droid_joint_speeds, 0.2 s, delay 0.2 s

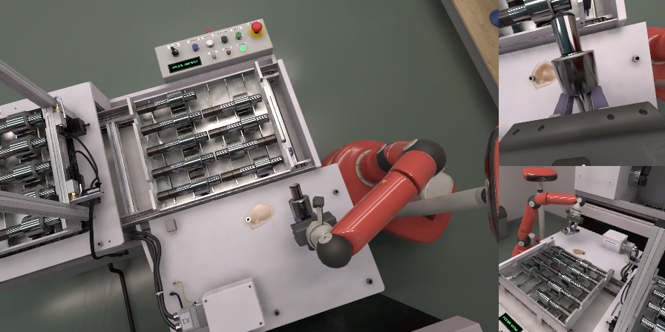R joints -74 14 -6 72 -22 102 108, 291 382 846, 30 -28 -91, -68 -73 0, 30. Torso joints 195. Camera 401 509 1765, 10 -20 -97, -89 -46 0

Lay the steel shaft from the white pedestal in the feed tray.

[0.32, -0.17, -0.05, -0.05, -0.11, -0.20, -0.98, 1.00, 0.000]
